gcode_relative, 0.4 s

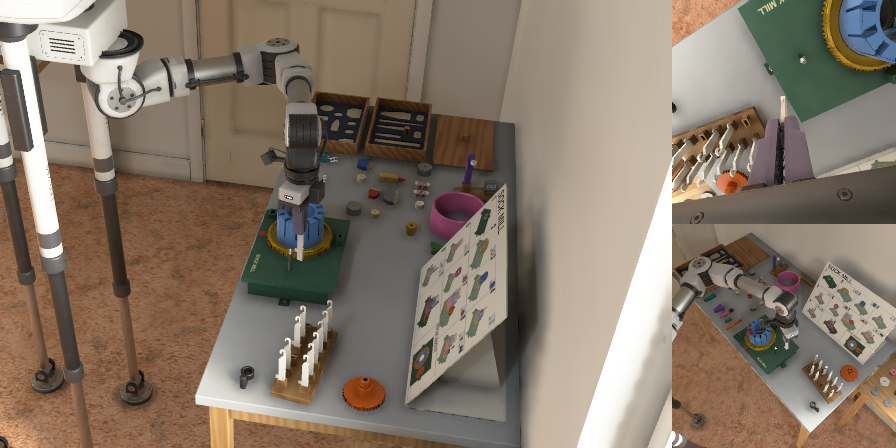R 678 -166 202, 1 -1 -100, 24 97 0, 4. Base. Camera 937 -1577 1272, -10 80 -59, 98 17 5

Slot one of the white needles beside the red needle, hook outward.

G91 G1 X-34.5 Y90.6 Z52.3 A0.2 B0.1 C-7.2 S0.0
